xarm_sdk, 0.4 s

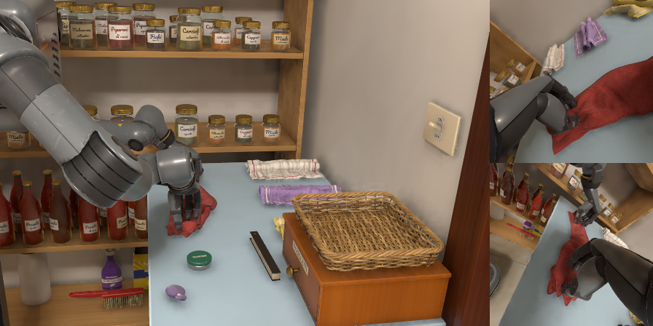R 398 22 26, 2 3 -100, 26 96 4, 35, tips 16 21 124, 26 73 125, 6 72 124, -15 73 121. L 430 274 19, 2 0 -100, -96 -28 -2, 14, tips 17 -31 123, 25 -61 124, 6 -63 124, -13 -57 121. Base. Camera 342 -1144 630, 17 92 -36, 99 -16 4
right.set_servo_cartesian([398.5, 22.3, 26.0, 178.0, 0.9, 164.8])
right.set_gripper_position(306)
right.move_thumb(16.4, 21.4, 123.6)
right.move_index(25.9, 72.6, 124.8)
right.move_middle(5.6, 72.3, 124.5)
right.move_ring(-14.9, 73.2, 121.0)
left.set_servo_cartesian([430.4, 273.6, 18.7, -178.9, -0.4, -73.6])
left.set_gripper_position(125)
left.move_thumb(16.9, -31.4, 122.7)
left.move_index(24.8, -61.1, 124.2)
left.move_middle(5.6, -62.9, 124.4)
left.move_ring(-13.4, -56.8, 121.2)
base.move(0.0, 0.0, 0.0)

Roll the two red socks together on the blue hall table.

right.set_servo_cartesian([398.6, 22.5, 17.5, 178.0, 0.9, 164.8])
right.set_gripper_position(320)
right.move_thumb(16.4, 21.1, 123.6)
right.move_index(25.7, 71.8, 124.8)
right.move_middle(5.6, 72.3, 124.4)
right.move_ring(-14.8, 73.3, 121.0)
left.set_servo_cartesian([430.5, 273.9, 17.7, -178.8, -0.4, -73.6])
left.set_gripper_position(137)
left.move_thumb(16.5, -30.1, 123.0)
left.move_index(24.9, -61.5, 123.7)
left.move_middle(5.6, -62.7, 124.4)
left.move_ring(-13.7, -57.2, 121.2)
base.move(0.1, 0.0, 0.0)
